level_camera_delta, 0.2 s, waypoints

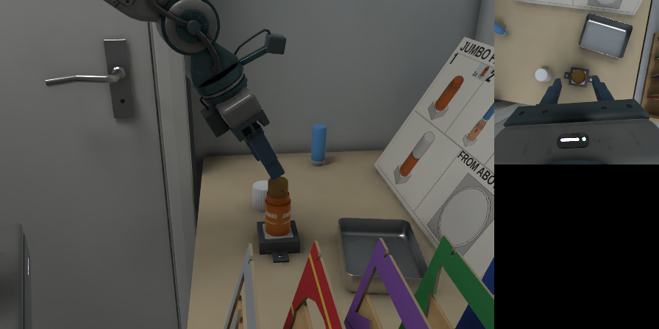R 23 277 634, 44 89 13, 28 0 -96, 60. Camera 1221, -1 41 91, 100 2 0

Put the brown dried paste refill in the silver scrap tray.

R506511499501502500500
